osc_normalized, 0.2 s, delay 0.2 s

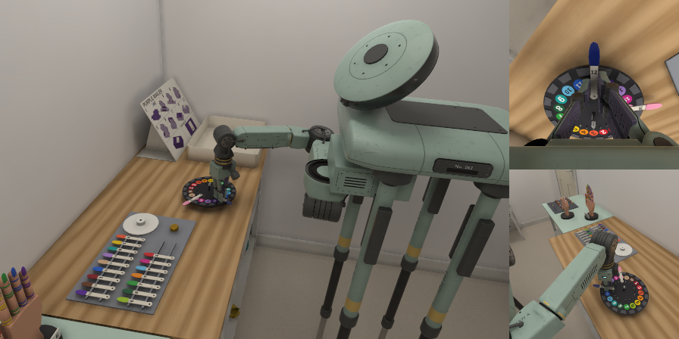R 573 -237 51, 3 -3 -100, 66 75 0, 11. Base. Camera 358 928 853, 7 -86 -50, -99 -12 7

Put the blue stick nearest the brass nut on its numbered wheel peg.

[0.000, 0.000, -0.003, 0.000, 0.000, 0.000, 0.56, 0.000, 0.000, 0.000]
